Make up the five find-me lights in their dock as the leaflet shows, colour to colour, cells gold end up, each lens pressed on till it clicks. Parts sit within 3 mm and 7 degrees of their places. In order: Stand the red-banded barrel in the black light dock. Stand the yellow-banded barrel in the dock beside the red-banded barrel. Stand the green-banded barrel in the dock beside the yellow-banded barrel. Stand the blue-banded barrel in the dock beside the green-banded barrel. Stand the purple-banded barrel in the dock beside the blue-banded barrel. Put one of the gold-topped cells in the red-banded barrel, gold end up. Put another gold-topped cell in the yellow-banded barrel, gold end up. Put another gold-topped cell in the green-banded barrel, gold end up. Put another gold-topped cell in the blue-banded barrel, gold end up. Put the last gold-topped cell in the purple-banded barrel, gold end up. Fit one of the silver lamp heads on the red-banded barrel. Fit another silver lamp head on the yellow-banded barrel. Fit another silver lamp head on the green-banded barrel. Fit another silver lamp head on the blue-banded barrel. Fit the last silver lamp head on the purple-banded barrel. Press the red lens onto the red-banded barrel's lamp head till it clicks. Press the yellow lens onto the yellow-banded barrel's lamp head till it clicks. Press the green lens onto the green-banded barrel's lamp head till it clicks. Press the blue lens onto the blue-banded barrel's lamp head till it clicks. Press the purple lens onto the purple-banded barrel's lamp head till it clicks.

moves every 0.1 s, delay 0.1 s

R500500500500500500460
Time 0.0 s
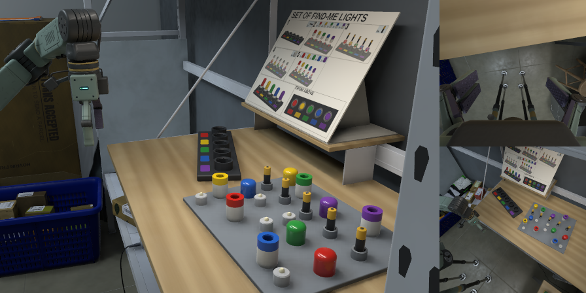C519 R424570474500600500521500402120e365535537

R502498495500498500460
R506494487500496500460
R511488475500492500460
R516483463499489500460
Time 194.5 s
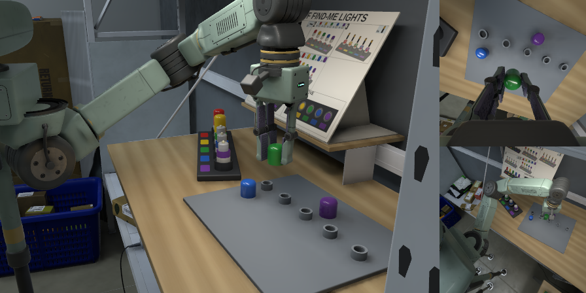C519 R521558423501600500572499431030e469529494

R483498556
R484498555
R484498556e467508532
R484498556e464505529
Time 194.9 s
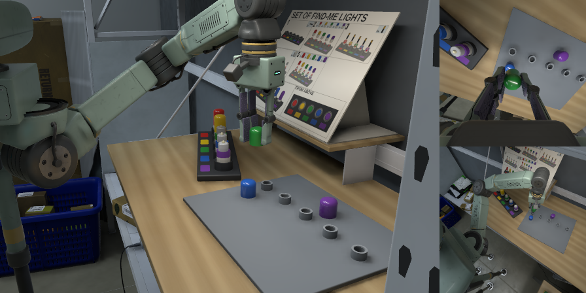C519 R515557446501600500572499431030e457533508

R483497556e457496525
R484497555e458497522
R484497555e457495518
R484498555e458496515
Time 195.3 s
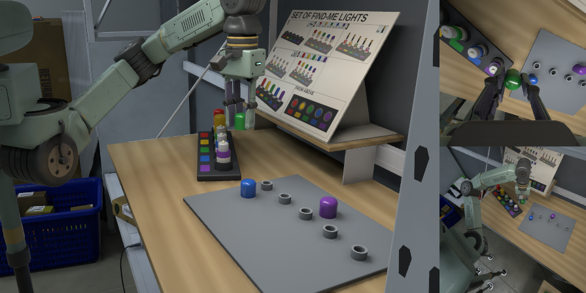C519 R508556469500600500572500431030e439532518

R484497555e462500513
R484497554e468504511
R485498553e466497507
R487504545e470497505
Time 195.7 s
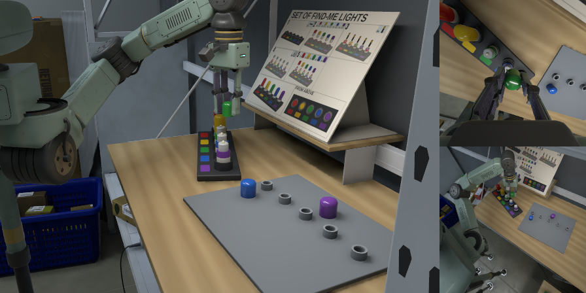C519 R502555489500600500572500431030e428533522

R491512533e479504506
R495518517e489510506
R499514506
R499509502
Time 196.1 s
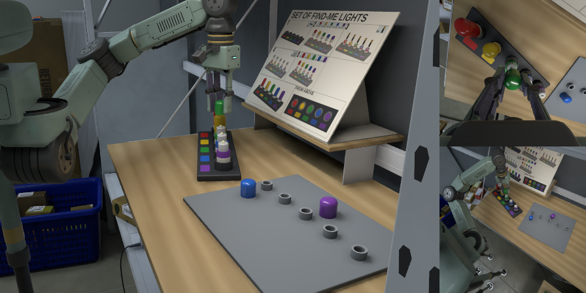C519 R498560503500600500572500431030e418534525

R500505500
R500504500
hold
hold
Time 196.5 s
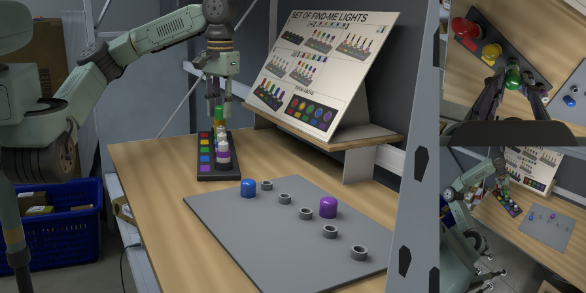C519 R498562503500600500572500431030e418535525

hold
R500505499
R500510499
R500513499
R500512500
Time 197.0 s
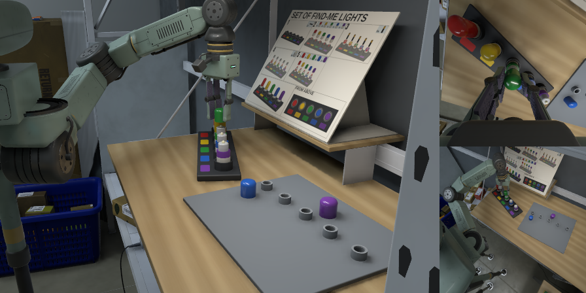C519 R498564503500600500572500431030e417537526

R500513500
R500513500
R500512500e497502501
R500509500e495496499
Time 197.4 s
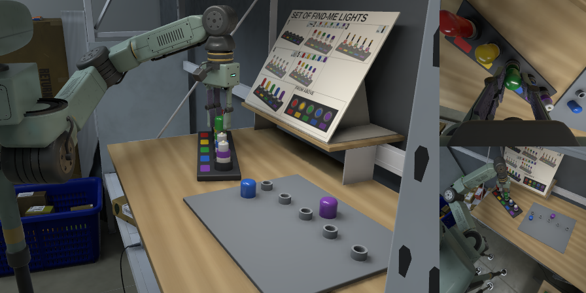C519 R498569503500600500572500431030e417539527

R500506500e494491497
R500505500e495492497
R500504500e497496499
Re499500500
